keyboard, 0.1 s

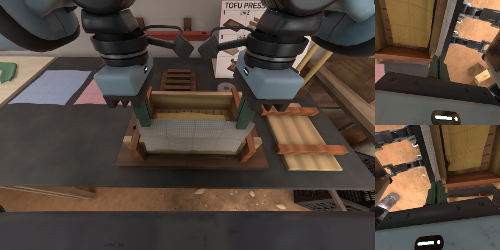R 113 218 161, 0 99 -16, 1 16 99, 2. L -89 219 168, 0 98 -17, -2 -17 -98, 2. Base. Head 0 55. Camera 406, 0 82 57, 100 0 0

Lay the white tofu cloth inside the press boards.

R> f5 w7 x2 L> f4 w7 x2
